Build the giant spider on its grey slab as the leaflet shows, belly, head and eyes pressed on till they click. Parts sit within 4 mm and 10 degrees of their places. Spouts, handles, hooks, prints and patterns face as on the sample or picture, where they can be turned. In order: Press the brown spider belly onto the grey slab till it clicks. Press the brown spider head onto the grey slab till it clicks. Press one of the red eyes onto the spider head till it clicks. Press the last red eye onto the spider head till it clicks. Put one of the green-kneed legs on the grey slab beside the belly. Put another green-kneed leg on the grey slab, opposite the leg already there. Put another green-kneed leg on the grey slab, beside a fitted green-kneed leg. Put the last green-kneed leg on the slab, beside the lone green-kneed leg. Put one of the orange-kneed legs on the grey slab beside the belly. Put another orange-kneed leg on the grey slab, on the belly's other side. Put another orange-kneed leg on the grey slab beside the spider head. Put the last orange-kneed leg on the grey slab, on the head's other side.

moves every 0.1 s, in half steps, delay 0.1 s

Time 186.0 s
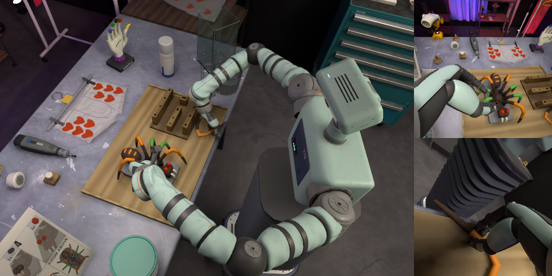C557 R518795454498600499559500419012t513525604i521548607m505550606e561727507 L464717369535568564593467484013t513478605i513443605m505463562e529682291

hold
Ri499494498m500497499
Rt501506499
hold
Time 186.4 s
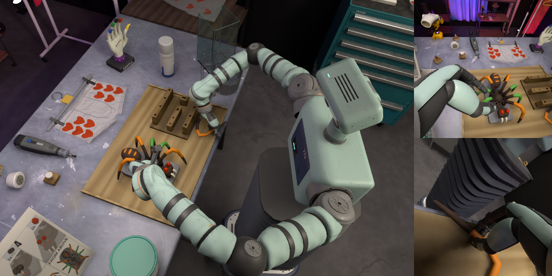C557 R518796455498600499559500419009t513527604i520548606m506548605e561727507 L464717370535568564593467484013t513478605i513443605m505463562e529682291

hold
Rt501509497i498493497m499495498
R501498502t501510497
Rt501511497i498492498
R502498501m500495498
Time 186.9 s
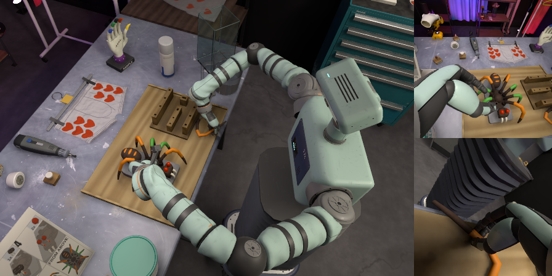C557 R518796455498600499559501419008t513527604i520547605m505548605e561727507 L464717370535568564593467484013t513478605i513443605m505463562e529682291

Rt501510497
hold
hold
R502474501
R502444501
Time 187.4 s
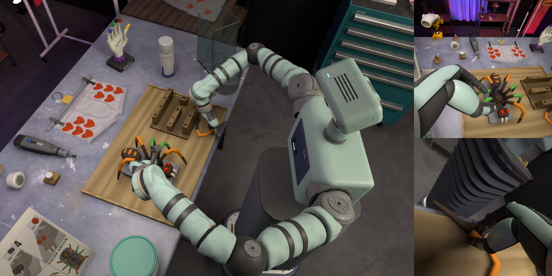C557 R518795455498600499559501419008t513527604i520547606m506548605e561727507 L464717370535568564593467484013t513478605i513443605m505463562e529682291

R499420496
R497406491501500502500
R495402482502500509500
R492402472500500513500
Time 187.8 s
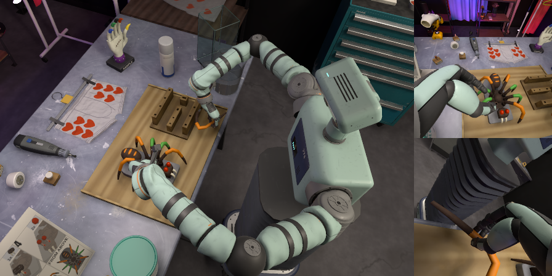C557 R517777454495600500559503419008t512527604i520546606m506547605e562718509 L464717370535568564593467484013t513478605i513443605m505463562e529682291

R486408462501498519500
R481414452503498526500
R473424438503500532500e478470489
R467434423501502540500
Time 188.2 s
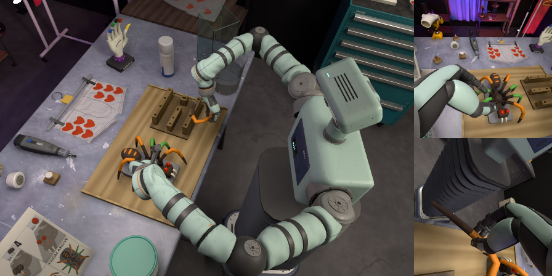C557 R513758445478598501558514420008t512527604i520546606m506547605e561709509 L464717370535568564593467484013t513478605i513443605m505463562e529682291

R460448411501502546500
R456462403501506552500
R452476398498508556500
R451488393496510555500
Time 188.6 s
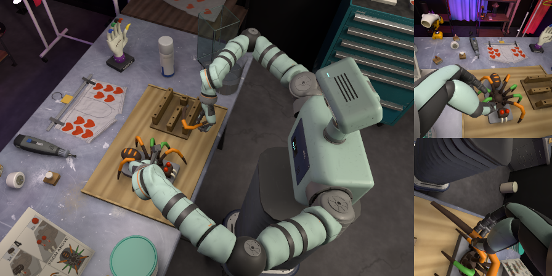C557 R502747425445583504546535418008t512527604i520546606m506547605e552707503 L464717370535568564593467484013t513478605i513443605m505463562e529682291

R451494391494514555500t502512497i499494498
R451496391492516554500
R451496393490520553500e437564410
R452496396489520551500e448574403
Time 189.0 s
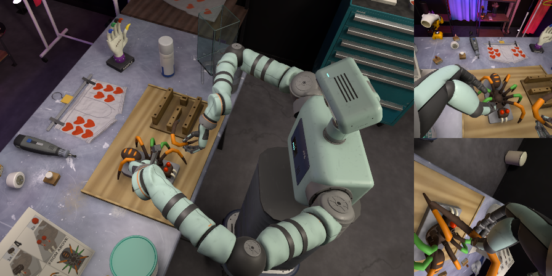C557 R489745401417556509521545413008t513527605i521547606m506548605e537714489 L464717370535568564593467484013t513478605i513443605m505463562e529682291

R463498416488516540500
R476498442492514527500
R490502472495508515500
hold
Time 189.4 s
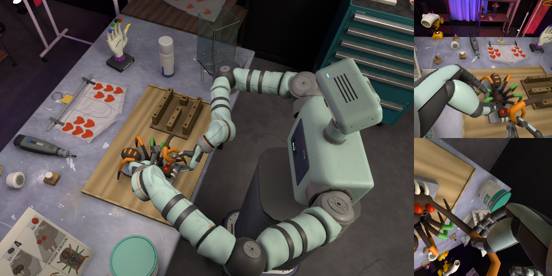C557 R481744385407534516499541409008t513527605i521547606m506548605e529726471 L464717369535568564593467484013t513478605i513443605m505463562e529682291

hold
hold
hold
hold
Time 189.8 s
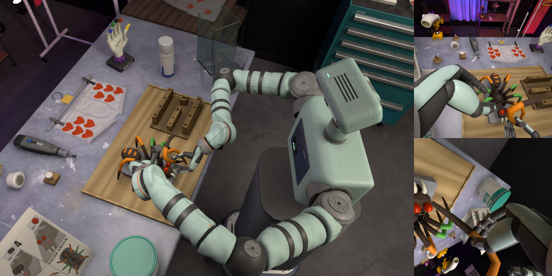C557 R481745385407533516498540408008t513527605i521547606m506548605e529728470 L464717370535568564593467484013t513478605i513443605m505463562e529682291

R500498500
R499498502
hold
hold
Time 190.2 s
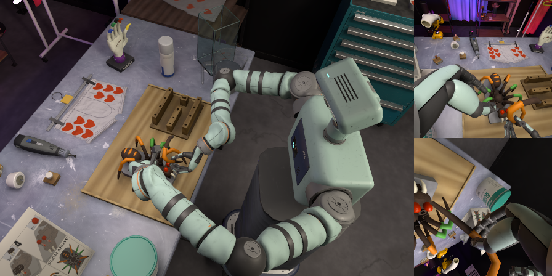C557 R481745385407533516498540408008t513527605i521547606m506548605e529728470 L464717369535568564593467484013t513478605i513443605m505463562e529682291

hold
L494478484
L487464473
Rt503512496 L501476498501498498500e494508505
L517498534501496498500
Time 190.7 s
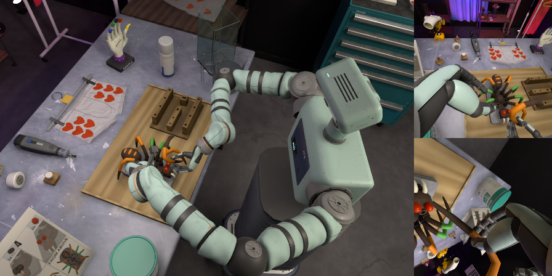C557 R481745385407533516498540408008t513527605i521547606m506548605e529728470 L462713366535568564593467484013t513478605i513443605m505463562e530682291

L527524556
L533542562500498500500
L532544554
L526536539
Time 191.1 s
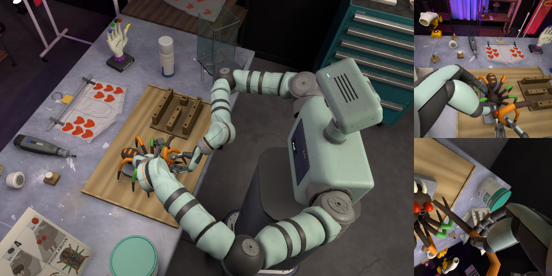C557 R481745385407533516498540408007t514527604i521547606m506548605e529728470 L466717375535568565593466486013t513478605i513443605m505463562e528683293

L515518521
hold
hold
hold
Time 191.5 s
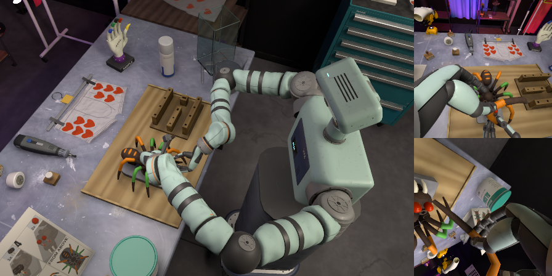C557 R481745385407533516498540408007t514527604i521547606m506548605e529728470 L470723382534567565593466486013t513478605i513443605m505463562e527684295

hold
L504498501
L506502508498500501500
L513506519495504503500
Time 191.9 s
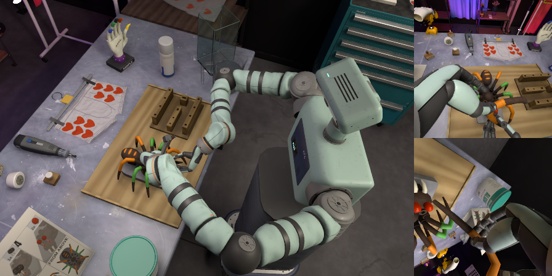C557 R481745385407533516498540408007t514527604i521547606m506548605e529728470 L470723382534567565593466486013t513478605i513443605m505463562e527684295

L517510526494504505500
L517514528494502505500
L516516524t500494500i500505500
L515516519498502501500
